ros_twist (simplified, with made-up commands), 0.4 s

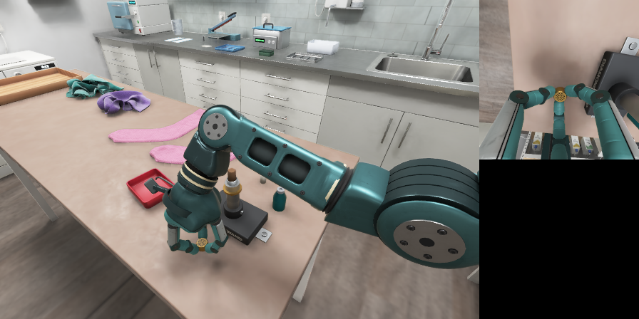R 649 33 54, -1 0 -100, -43 -90 1, 18, tips 0 -16 152, 17 10 152, -14 8 152. Base. Camera 442 226 460, 41 -69 -60, -86 -50 -2

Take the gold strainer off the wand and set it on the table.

twist: {linear: {x: 0.000, y: 0.005, z: -0.086}, angular: {x: 0.00, y: 0.02, z: 0.18}}
gripper: {position: 0.003}
thumb: {thumb_x: 0.000, thumb_y: 0.000, thumb_z: 0.000}
index: {index_x: 0.000, index_y: 0.000, index_z: 0.000}
middle: {middle_x: 0.000, middle_y: 0.000, middle_z: 0.000}
cmd_vel: {linear: {x: 0.000, y: 0.000}, angular: {z: 0.000}}
